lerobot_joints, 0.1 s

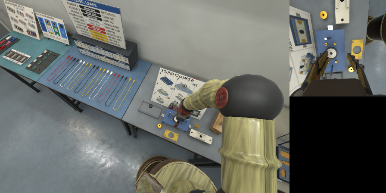R joints -31 12 47 103 -1 18 108, 400 224 84, 0 0 -100, -97 -23 0, 70. Torso joints 314. Base. Camera 28 234 987, 38 29 -88, 61 -79 0
{"j1.pos": -31.2, "j2.pos": 11.9, "j3.pos": 47.1, "j4.pos": 102.9, "j5.pos": -0.5, "j6.pos": 17.6, "j7.pos": 108.4, "grip.pos": 53, "t1.pos": 314.0, "forward.pos": 0.0, "left.pos": 0.0, "turn_left.pos": 0.0}

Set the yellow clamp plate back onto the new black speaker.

{"j1.pos": -32.5, "j2.pos": 9.5, "j3.pos": 48.7, "j4.pos": 106.4, "j5.pos": -0.7, "j6.pos": 15.1, "j7.pos": 109.3, "grip.pos": 53, "t1.pos": 314.0, "forward.pos": 0.0, "left.pos": 0.0, "turn_left.pos": 0.0}
